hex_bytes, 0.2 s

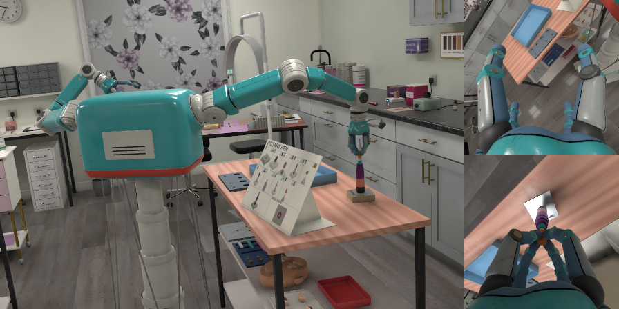R 451 470 1910, 1 100 1, -93 1 -36, 8, tips 0 -10 122, 11 0 121, 0 11 121, -11 0 122. L -502 225 2321, 76 64 -8, 1 -14 -99, 126, tips 0 73 123, 73 0 123, 0 -73 123, -73 0 123. Base. Camera 658, -2 22 97, 100 9 0

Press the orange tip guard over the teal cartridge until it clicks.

80980884D800800800FFF800800800800800800800800800800800800800800800800800800000800800800800800800800800800800800800800800800
